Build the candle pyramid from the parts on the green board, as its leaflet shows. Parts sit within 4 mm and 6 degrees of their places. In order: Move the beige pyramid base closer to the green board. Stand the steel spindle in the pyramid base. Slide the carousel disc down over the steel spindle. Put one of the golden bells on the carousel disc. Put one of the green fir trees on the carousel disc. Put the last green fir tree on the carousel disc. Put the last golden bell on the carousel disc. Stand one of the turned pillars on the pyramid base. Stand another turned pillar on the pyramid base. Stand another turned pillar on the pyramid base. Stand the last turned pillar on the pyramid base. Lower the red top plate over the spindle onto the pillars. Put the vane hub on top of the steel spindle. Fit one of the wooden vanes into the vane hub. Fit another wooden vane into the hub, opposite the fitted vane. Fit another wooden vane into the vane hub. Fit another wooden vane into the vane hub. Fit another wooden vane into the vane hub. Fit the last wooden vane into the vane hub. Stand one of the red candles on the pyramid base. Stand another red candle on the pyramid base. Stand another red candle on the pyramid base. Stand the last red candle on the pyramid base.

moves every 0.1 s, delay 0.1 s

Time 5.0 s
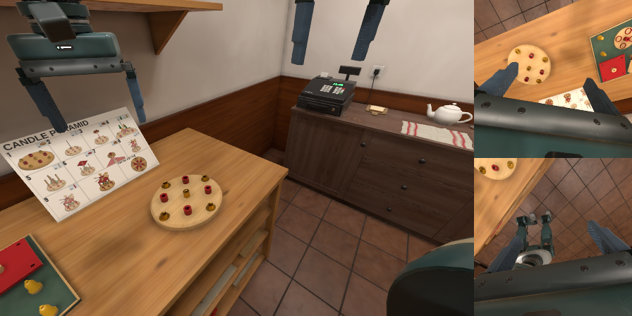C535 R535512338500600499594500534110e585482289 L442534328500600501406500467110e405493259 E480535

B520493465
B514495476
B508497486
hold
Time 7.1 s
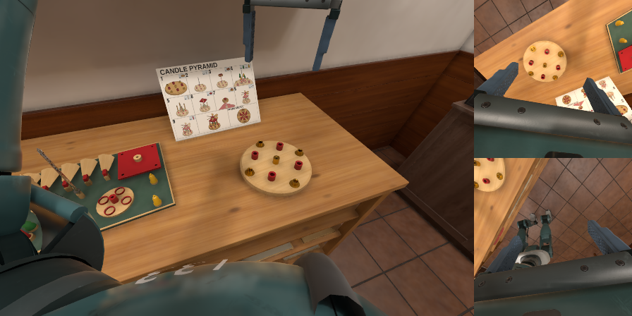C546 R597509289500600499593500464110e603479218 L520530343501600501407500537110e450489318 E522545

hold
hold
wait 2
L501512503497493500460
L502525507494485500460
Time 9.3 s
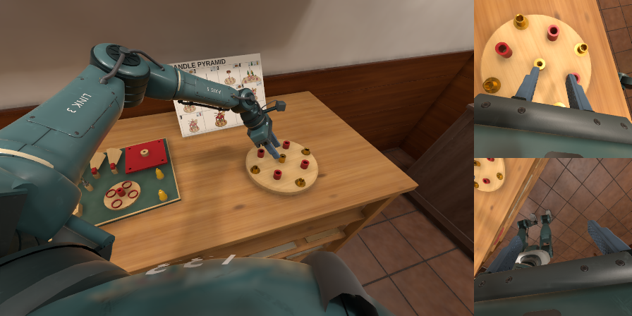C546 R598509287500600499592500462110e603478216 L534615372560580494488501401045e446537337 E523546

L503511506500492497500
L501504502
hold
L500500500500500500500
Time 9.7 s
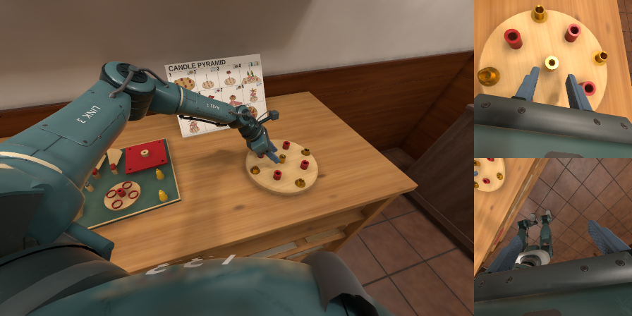C546 R598509287500600499592500462110e603479216 L535623376564577502504500400045e447543337 E523546

L501500500
L509503503
L518507505
L520512504500501500500
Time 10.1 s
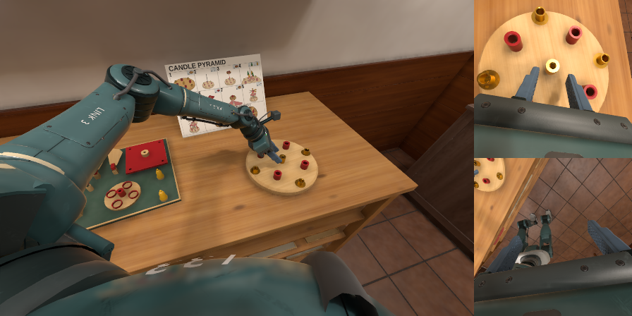C546 R598509287500600499592500462110e603479216 L538624376564577502504500400045e448544337 E523546

L516515502
L508510500
hold
hold
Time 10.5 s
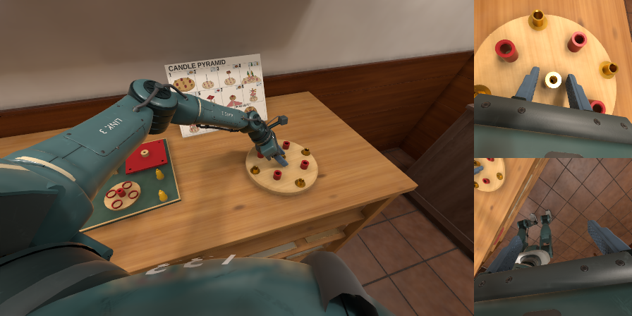C546 R598509287500600499592500462110e603479216 L543628377564577502503500400045e456550335 E523546

L500500500500500500463
hold
hold
hold
hold
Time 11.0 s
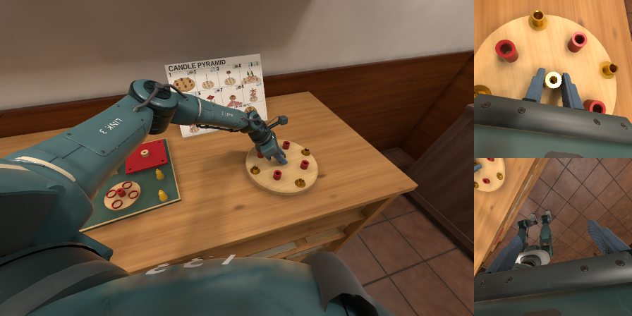C546 R598509287500600499592500462110e603479216 L543628377564577502503500400023e456550335 E523546

hold
hold
hold
L500495500
L499489500
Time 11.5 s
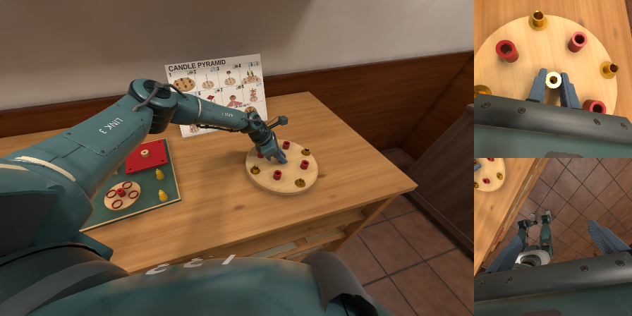C546 R598509287500600499592500462110e603479216 L543628377564577502503501400022e456550336 E523546

L493484498
L485482497
L470484495
L459491491500501499500
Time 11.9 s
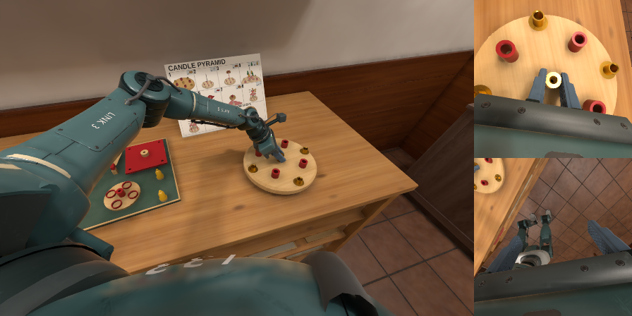C546 R598509287500600499592500462110e603479216 L540625376564577502503500400022e452546336 E523546

L454496489
L454498488500501499500
L454498489500501500500
L455497489499502500500
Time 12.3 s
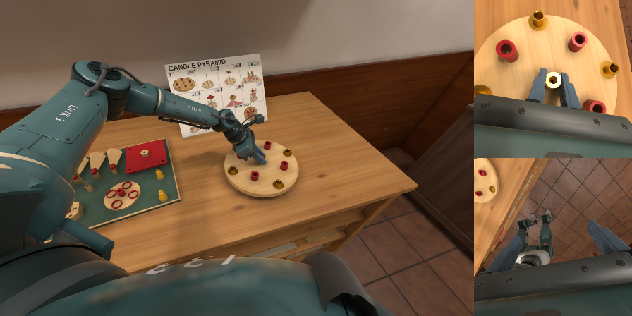C546 R598509287500600499592500462110e603479216 L521624372564577501502500400022e433542335 E523546

L455497489e461496488
L455498489500501499500e461496485
L455498489e462500483
L458498490500501499500e468501484
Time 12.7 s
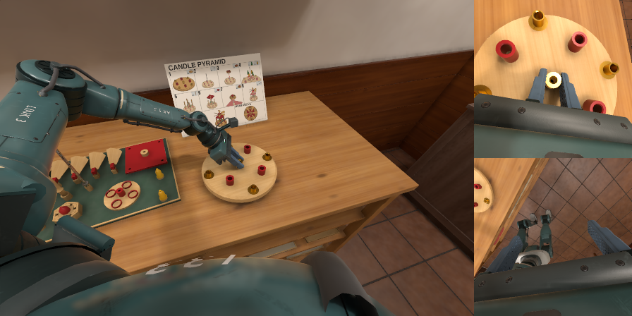C546 R598508287500600499592500462110e603478216 L500624367564577499500499400022e416539330 E523546

L467497492
L476497494
L488497496
hold
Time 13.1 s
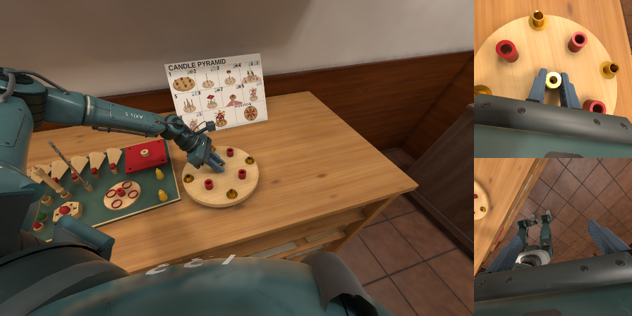C546 R598509287500600499592500462110e603478216 L485625364564577498499499400022e404540323 E523546

hold
hold
L499497500
L499499500
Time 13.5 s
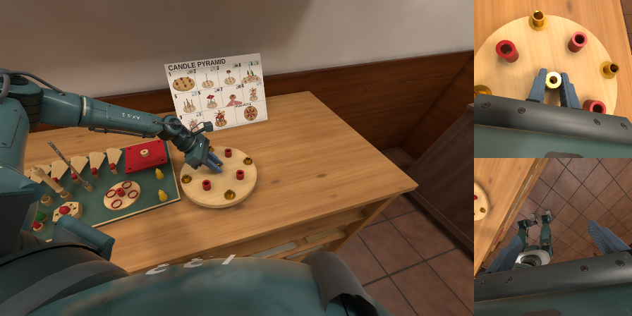C546 R598509287500600499592500462110e603478216 L485625363564577498499499400022e403540323 E523546

L499501500
L499501500
L500500500
L500499499
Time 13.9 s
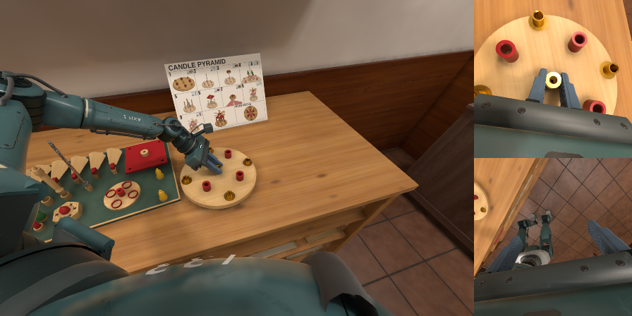C546 R598509287500600499592500462110e603478216 L484627363564577498499499400022e404541323 E523546

L499499499
L499500499
L499501499
L499497500500500500500
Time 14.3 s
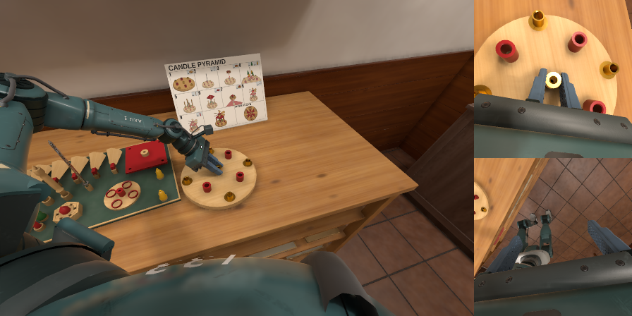C546 R598509287500600499592500462110e603478216 L485628364564577500499501400022e404541323 E523546

L499496500498500500500
hold
hold
hold
hold
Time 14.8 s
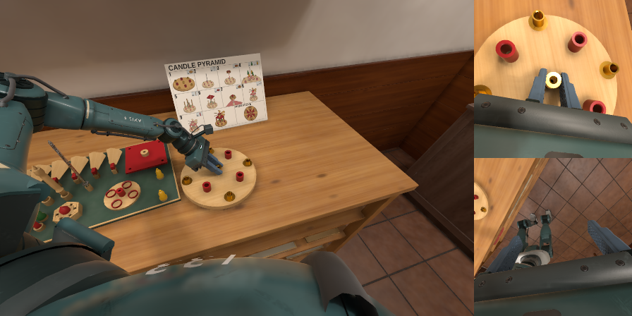C546 R598509287500600499592500462110e603478216 L485628364564577499499500400022e404541323 E523546

L499498499
L499499499
L499499499498500500500
hold
hold
L499497500500500500500
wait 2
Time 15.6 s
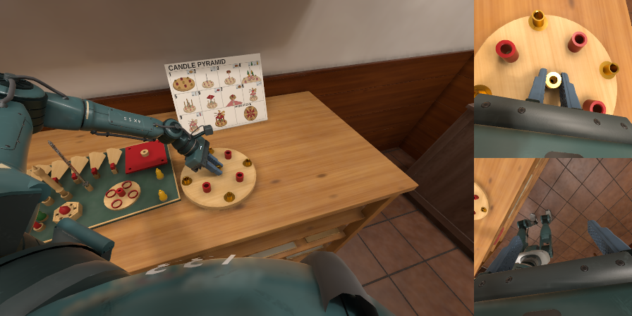C546 R598509287500600499592500462110e603478216 L484628363564577500498501400022e404541323 E523546

hold
L499497500500500500500
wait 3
L499496499500500500518
L500499499
hold
